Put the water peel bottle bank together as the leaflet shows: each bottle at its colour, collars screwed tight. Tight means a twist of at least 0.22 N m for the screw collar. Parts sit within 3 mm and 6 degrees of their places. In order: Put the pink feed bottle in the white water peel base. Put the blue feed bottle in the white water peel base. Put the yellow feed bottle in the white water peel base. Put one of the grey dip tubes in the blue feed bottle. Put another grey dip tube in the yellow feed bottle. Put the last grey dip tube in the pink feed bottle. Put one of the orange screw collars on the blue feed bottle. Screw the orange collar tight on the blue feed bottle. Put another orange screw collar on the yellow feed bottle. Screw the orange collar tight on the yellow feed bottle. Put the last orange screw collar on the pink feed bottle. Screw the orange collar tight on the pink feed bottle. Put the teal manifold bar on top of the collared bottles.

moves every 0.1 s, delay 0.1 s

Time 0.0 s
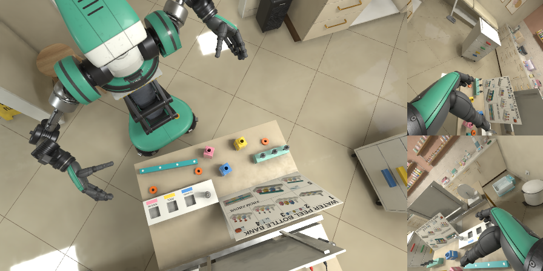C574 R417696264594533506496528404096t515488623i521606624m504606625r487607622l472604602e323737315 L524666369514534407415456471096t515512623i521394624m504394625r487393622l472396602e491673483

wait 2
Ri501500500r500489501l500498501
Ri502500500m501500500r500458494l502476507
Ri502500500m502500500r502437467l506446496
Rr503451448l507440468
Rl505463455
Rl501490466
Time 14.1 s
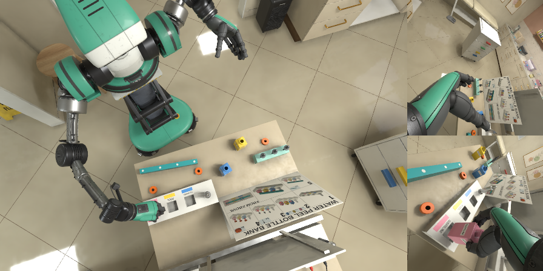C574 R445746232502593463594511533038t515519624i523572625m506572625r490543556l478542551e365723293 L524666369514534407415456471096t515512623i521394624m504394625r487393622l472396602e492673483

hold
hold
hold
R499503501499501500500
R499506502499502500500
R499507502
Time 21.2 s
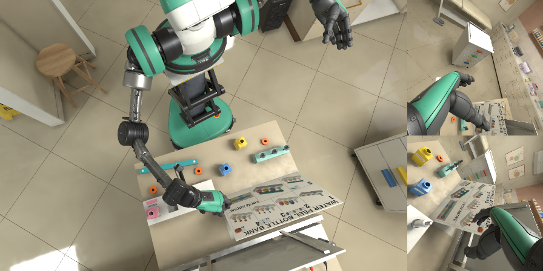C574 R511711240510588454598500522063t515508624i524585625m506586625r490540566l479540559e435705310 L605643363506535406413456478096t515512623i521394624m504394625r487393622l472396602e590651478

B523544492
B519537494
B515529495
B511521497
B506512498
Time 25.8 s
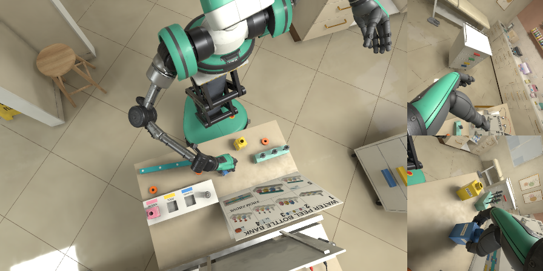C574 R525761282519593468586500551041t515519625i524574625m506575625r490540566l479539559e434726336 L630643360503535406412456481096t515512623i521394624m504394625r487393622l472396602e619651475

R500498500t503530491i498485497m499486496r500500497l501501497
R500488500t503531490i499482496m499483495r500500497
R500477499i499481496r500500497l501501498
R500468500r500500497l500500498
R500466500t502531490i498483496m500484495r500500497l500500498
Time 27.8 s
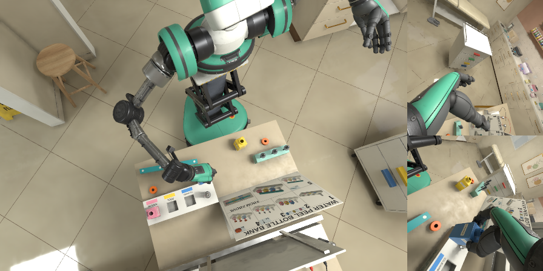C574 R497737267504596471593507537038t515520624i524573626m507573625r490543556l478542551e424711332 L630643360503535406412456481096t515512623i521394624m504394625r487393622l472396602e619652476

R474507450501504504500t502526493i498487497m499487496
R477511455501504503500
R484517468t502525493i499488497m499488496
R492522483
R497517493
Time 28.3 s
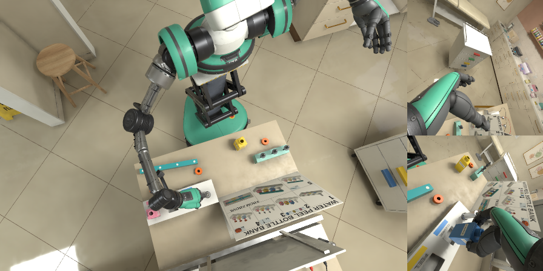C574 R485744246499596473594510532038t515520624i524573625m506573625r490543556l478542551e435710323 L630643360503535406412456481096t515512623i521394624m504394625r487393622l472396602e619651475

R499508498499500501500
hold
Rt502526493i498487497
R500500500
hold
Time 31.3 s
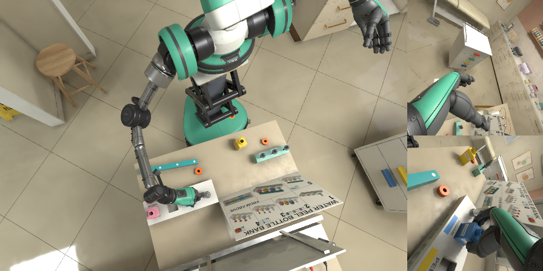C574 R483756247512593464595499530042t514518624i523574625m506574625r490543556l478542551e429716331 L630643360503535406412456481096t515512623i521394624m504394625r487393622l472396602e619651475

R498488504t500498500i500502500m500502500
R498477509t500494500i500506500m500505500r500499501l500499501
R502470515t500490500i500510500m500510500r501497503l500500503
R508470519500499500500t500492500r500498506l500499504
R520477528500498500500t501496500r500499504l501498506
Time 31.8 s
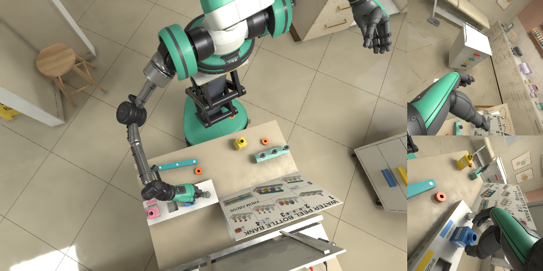C574 R483747251512593464595500530058t514510624i523583625m506583625r490540558l478542553e426714333 L630643360503535406412456481096t515512623i521394624m504394625r487393622l472396602e619651475

R529486535501497500500m501501500r500500503e488495510
R534493540501497500500t500497500i500503500m501503500r500500502l500500502
R534494541501497500500r500500502l500500502
R535495541500497499500t500498500r500500502
R535496541501497499500t500498500i500502500m500503500r500500502l501499502
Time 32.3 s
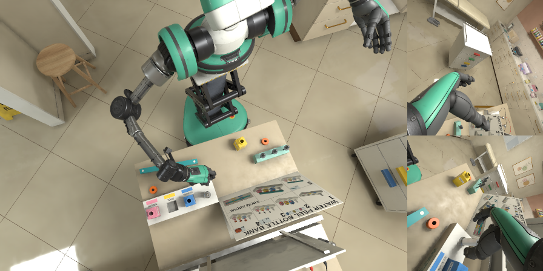C574 R498741270512593465594500535067t515505624i523588625m507588625r490540563l478540558e420712337 L630643360503535406412456481096t515512623i521394624m504394625r487393622l472396602e619651476

R535498541501497500500t500498500i500503500r500500502l501499501
R535499541501497500500t500498500
R535499540500497499500
R535500540500496499500
R535502541
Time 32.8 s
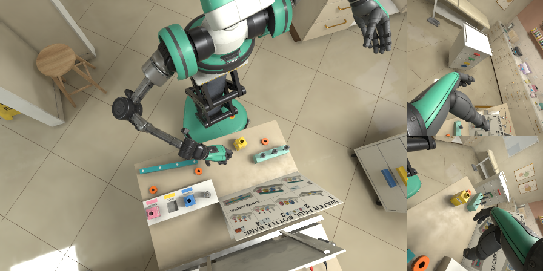C574 R516740290514593466592500539072t515503625i523591625m507590625r490540566l479539560e421714339 L630643360503535406412456481096t515512623i521394624m504394625r487393622l472396602e619651476

R535503541501497500500
R535504541501497500500
R535505540501496500500
R534509538500496499500
R532512533500497499500
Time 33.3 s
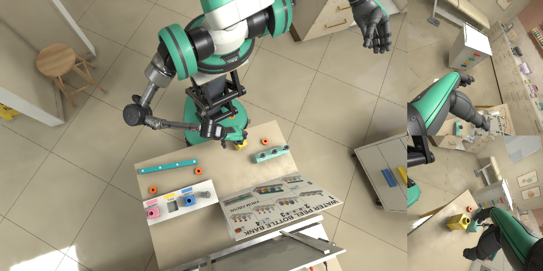C574 R534743311515593468590501545072t515503625i523591625m507590625r490540566l479539560e430722336 L630643360503535406412456481096t515512623i521394624m504394625r487393622l472396602e619651476

R523516520
R514518507
R506514500
R502507499
R500502499
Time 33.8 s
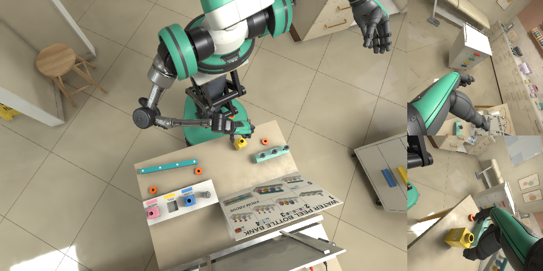C574 R543750318516593468589500546072t515503625i523591625m507590625r490540566l479539560e438729336 L630643360503535406412456481096t515512623i521394624m504394625r487393622l472396602e619651476

hold
hold
hold
R502510496t500502500i500499500m500499500
R503521493t500507500i500496500m500496500r500500499l500500499
R504526491t500501500i500499500m500499500r500500501
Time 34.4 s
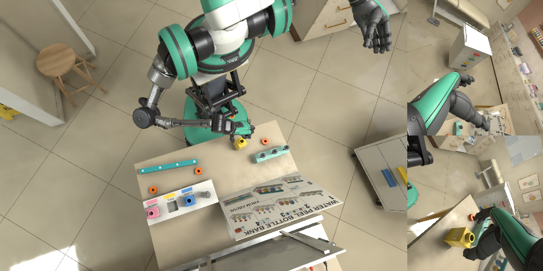C574 R543752318517593468589500546072t515504625i523591625m507590625r490540566l479539560e438729337 L630643360503535406412456481096t515512623i521394624m504394625r487393622l472396602e619651476

R503524492t500509500i500495500m500495500r500500499
R502515494t500499500i500499500m500499500r500500501
hold
Rl500500501
Rt500502500i500497500m500497500
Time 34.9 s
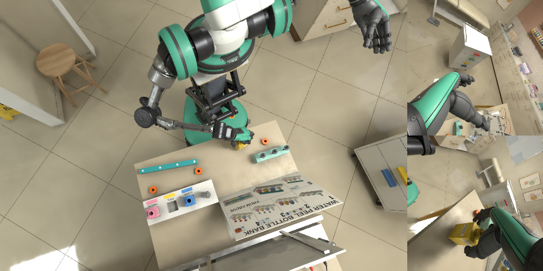C574 R545762314517593468589500546063t515508625i523587625m507586625r490540566l479539559e438731338 L630643360503535406412456481096t515512623i521394624m504394625r487393622l472396602e619651476

Rt500509500i500491500m500491500
R500500500t500511500i500488500m500488500
Rt500511500i500488500m500488500
Rt500510500i500493500m500495500
Rt500499500i500495500m499500500
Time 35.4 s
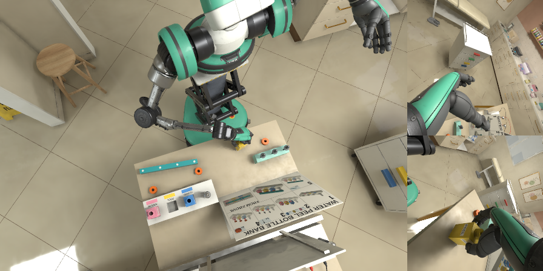C574 R545762314517593468589500546041t515518625i523574625m507574626r490540566l478539560e438731338 L630643360503535406412456481096t515512623i521394624m504394625r487393622l472396602e619651476

Rt501509498i500495499m500494498r500501499l500500499
Rt502522494i499489497m500488496r500500497l501500497
R500498500t503533490i499485496m500484495
R500489500r500500497l501501497
R500477500t503532490i498483496m499483495r500500497l501501497
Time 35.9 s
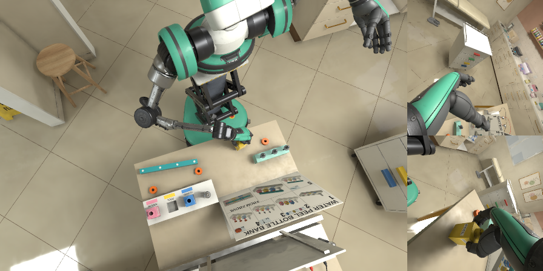C574 R545761314516593468589500546038t515519624i524572625m507573625r490540564l479539557e438731338 L630643360503535406412456481096t515512623i521394624m504394625r487393622l472396602e619651476

R500468500r500500497
R499466501r500500497l500500498
R499477500t502530491i498484496m499484495r500500497l500500498
R500490500t502528492i499485496m499485495l500500498
Rt502526493i499486497m499486496r500501498l500501498
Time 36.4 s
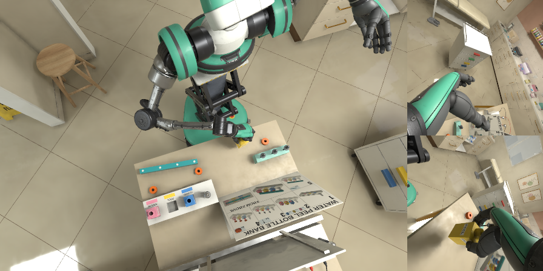C574 R545748314517593468589500546038t515520624i523572625m506572625r490540559l479540554e440728334 L630643360503535406412456481096t515512623i521394624m504394625r487393622l472396602e619651476

Rt502525494m500487496
R500498500t502524494i499487497r500501499l500501499
R500486500r499501499l500501499
R499471499500500501500t502523494i499488497m499488496e509496490
R493458494501501502500r500501499e509491485
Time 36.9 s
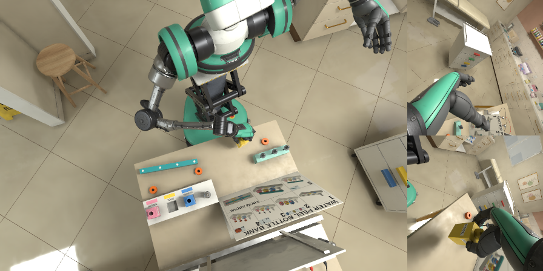C574 R545746314517593468589500546038t515519624i524572625m507572625r490541557l478541552e440728333 L630643360503535406412456481096t515512623i521394624m504394625r487393622l472396602e619651476

R486453487501502502500t502524494m499487496r500501499
R476459477501502502500t502526493i498487497
R468470469501502502500t502527493m499486496r500501499
R462482463501502502500
R459490461500502502500i499486497
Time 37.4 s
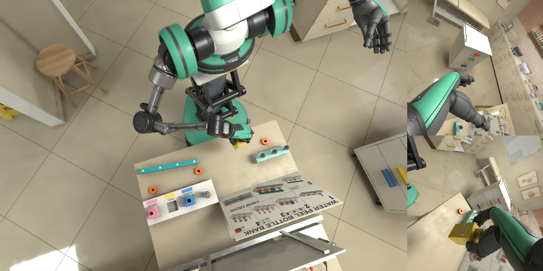C574 R536726306513594469590502544038t515519624i524572625m506572625r490542556l478542551e440720327 L631643360503535406412456481096t515512623i521394624m504394625r487393622l472396602e619651476

R458494461500502502500
R458496461501502502500
R458497460501502502500
R459498460500502502500t501526494i498487497m500487496
R459499460500502502500
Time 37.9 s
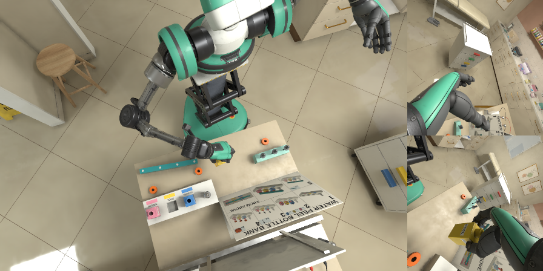C574 R514722286510595470591503541038t515519624i524572625m506572625r490543556l478542551e429713329 L630643360503534406412456481096t515512623i521394624m504394625r487393622l472396602e619651476

R458500460500503503500
R458501460500503503500
R459502461501503503500
R459503461
R459504460500502503500
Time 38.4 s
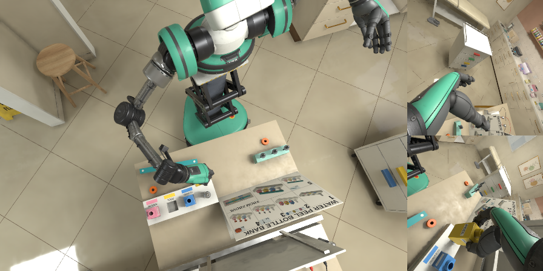C574 R493722265506595470593506537038t515519624i523572625m506572625r490543556l478542551e426708329 L630643360503535406412456481096t515512623i521394624m504394625r487393622l472396602e619651476

R459506460500503503500
R460507461500503503500
R462514464500503503500
R467522467500503503500
R477532476t502525494m500488496
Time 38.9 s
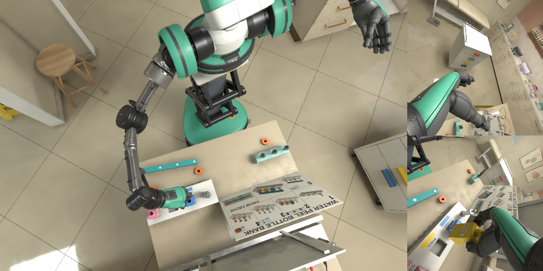C574 R472726246502596472594508533038t515519624i523572625m506572625r490543556l478542551e431704323 L630643360503535406412456481096t515512623i521394624m504394625r487393622l472396602e619651476

R487539486
R494539494
R498532498
R500519500
R501508501
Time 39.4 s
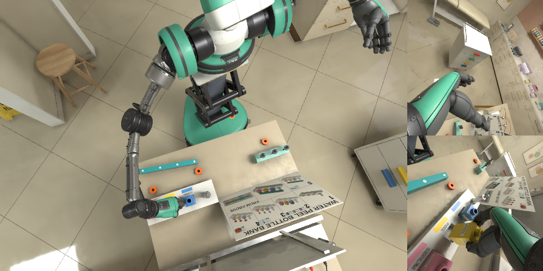C574 R465744239500596472594510532038t515519624i523572625m507572625r490543556l478542551e434707322 L630643360503535406412456481096t515512623i521394624m504394625r487393622l472396602e619651476

R501501500
hold
R500500500
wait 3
R500502502499500500500
R500505504499501500500
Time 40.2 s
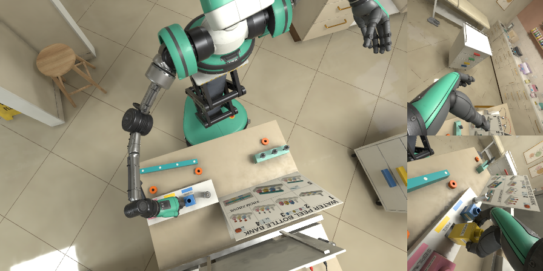C574 R465746239499596471594510532038t515519624i523572625m507572625r490543556l478542551e434708322 L630643360503535406412456481096t515512623i521394624m504394625r487393622l472396602e619651476

R500507503499501500500
R500506501
R502504499499500499500
R503502499499500497500
R499503501497500493500
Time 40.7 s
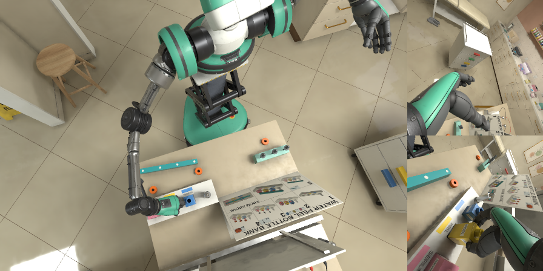C574 R465749239500595470595510531038t515519624i523572625m507572625r490543556l478542551e433709324 L630643360503535406412456481096t515512623i521394624m504394625r487393622l472396602e619651476

R494506503495500490500i499488498
R493510504495500491500
R495510503497500493500
R497510502
R498510501t502524494i499489497m499488496
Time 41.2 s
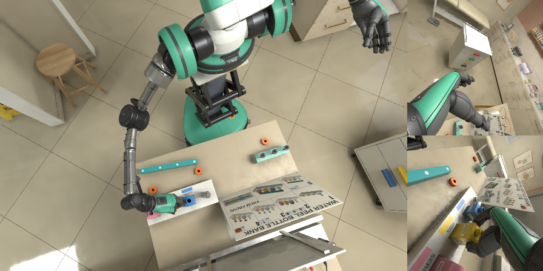C574 R463752240511593464595500530038t515519624i523572626m507572625r490543556l478542551e429712328 L630643360503535406412456481096t515512623i521394624m504394625r487393622l472396602e619651476

R499509501t502523494
R499506501t502523495
R499503501t502524494
Rt502526493i499488497m499487495
Rt502527493
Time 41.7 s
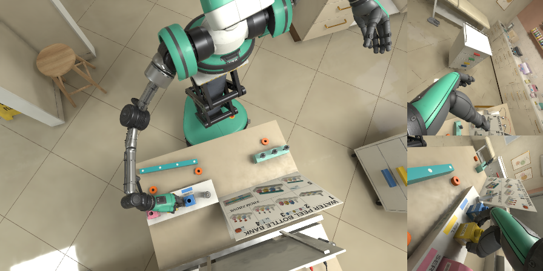C574 R463756241513592464595499530038t515518624i523572625m506572625r490543556l478542551e429714329 L630643360503535406412456481096t515512623i521394624m504394625r487393622l472396602e619651476

Ri499487497
Rt502521495i499490498m500490497
R500501500t501507499i500497499m500496499
R500500500t500499500i500501500m500501500
Rt500499500i500501500m500501500
R499497500t500499500i500502500m500502500
R498487504t500498500i500502500m500502500
R498476509499500500500t500495500i500506500m500506500r500499501l500499501
R506469514499500499500t500491500i500511500m500511500r500497503
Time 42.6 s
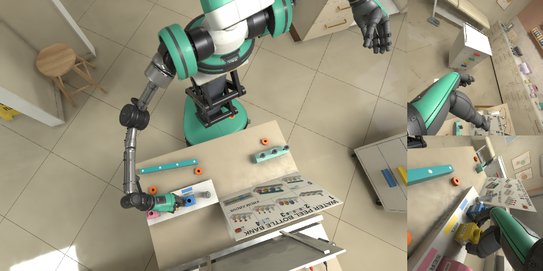C574 R463754241512592464595499530044t515516624i523574625m506575625r490543556l478542551e429713330 L630643360503535406412456481096t515512623i521394624m504394625r487393622l472396602e619651476

R516469517498501498500t501500500i500503500m500503500r500498506l500498505
R530476520497502497500t501500500i500502500m500502500r500499504l500499504
R542485524496503496500t500505500i500497500m500497500r500500507l501499507e486504519
R548490526495504496500t500505500e490507518
R549491526495503496500t500510499i500496500m500496499r500500502l501500501
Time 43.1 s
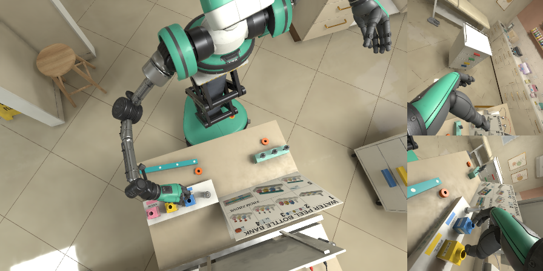C574 R474741250514590459596498528054t515512624i523581625m506581625r490540562l478539557e421713337 L630643360503535406412456481096t515512623i521394624m504394625r487393622l472396602e619651476

R550491526496503496500t500503500i500496500m501496500r500500501l500500501
R549492526496502496500t500506500i500496500m500496500r499500500l500500499
R549493526496502496500t500500501i500498500m500499500r500500501l500500501
R550493526496502496500t500503500i500495500m500495500
R550494526498503497500t500507499r500501500l501500500
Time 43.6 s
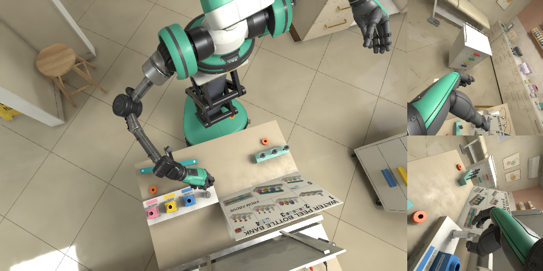C574 R499737263517586451597494523040t515521624i523576625m506576625r490540565l479539559e420717342 L630643360503535406412456481096t515512623i521394624m504394625r487393622l472396602e619651476

R550494526500503498500t500502500i500499500m500499500r500500501
R550495525506502500500t500503500i500498500m500499500r499500500
R551496524512502502500t500498500i500499500
R551497522515503504500t500498500i500499500l500500501
R551497523516503504500
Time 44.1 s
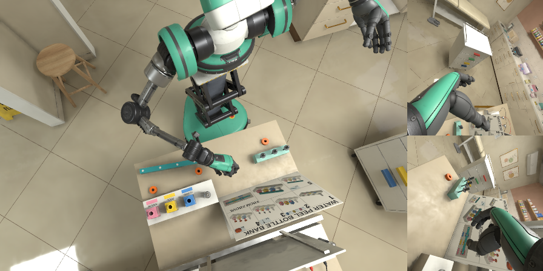C574 R525735276515589456598492517032t515524624i523571625m506572625r490540566l479539559e430721335 L630643360503535406412456481096t515512623i521394624m504394625r487393622l472396602e619651476

R551498523516503504500r501500500
R551499524516502504500
R550500523516503504500
R548501522516503504500
R544504519515503504500
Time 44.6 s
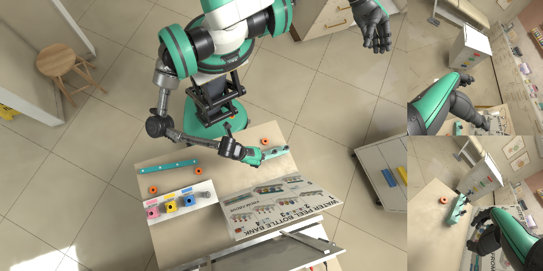C574 R550735289505598482599497510034t515522624i523571625m506572625r490540566l479539560e456724323 L630643360503535406412456481096t515512623i521394624m504394625r487393622l472396602e619651476

R537507517513502503500
R525514512
R514519507502500500500
R505515503
R502507501
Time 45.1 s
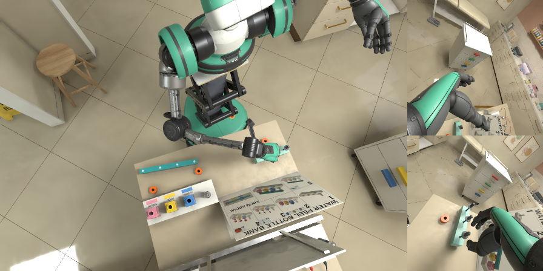C574 R566741297500600500600500507034t515522624i523571625m506572625r490540566l479539560e472725322 L631643360503535406412456481096t515512623i521394624m504394625r487393622l472396602e619651476

hold
hold
hold
hold
hold
R502507498t500502500i500499500
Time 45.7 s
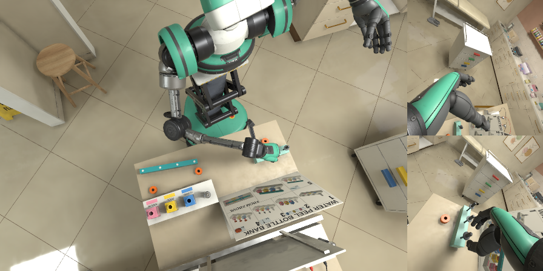C574 R567743297500600500600500507034t515522624i523571625m506572625r490540566l479539560e472726322 L630643360503535406412456481096t515512623i521394624m504394625r487393622l472396602e619651476

R504514496501501500500t500507499i500497500m500497500r500500499l500500499
R503518497t500502500i500499500m500499500r499500500
R501517498t500507499i500497499m500496499r500500499l500500499
R500511499t500498500i500501500m500500501r500500501l500500501
Ri500501500m500500501
